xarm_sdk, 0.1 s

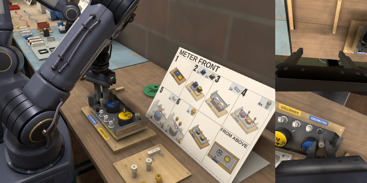R 350 37 77, 0 0 -100, -42 91 0, 25. L 335 238 151, 1 0 -100, 1 -100 0, 110. Base. Camera 15 -777 595, 45 74 -49, 85 -52 0
right.set_servo_cartesian([349.9, 36.5, 77.1, -179.9, -0.2, -155.3])
right.set_gripper_position(191)
left.set_servo_cartesian([335.4, 237.9, 151.2, -179.9, -0.3, 0.5])
left.set_gripper_position(850)
base.move(0.0, 0.0, 0.0)

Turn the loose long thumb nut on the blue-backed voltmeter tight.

right.set_servo_cartesian([349.4, 36.1, 77.0, -179.9, -0.4, -142.7])
right.set_gripper_position(0)
left.set_servo_cartesian([335.2, 237.8, 151.3, -179.9, -0.3, 0.5])
base.move(0.0, -0.1, 0.0)
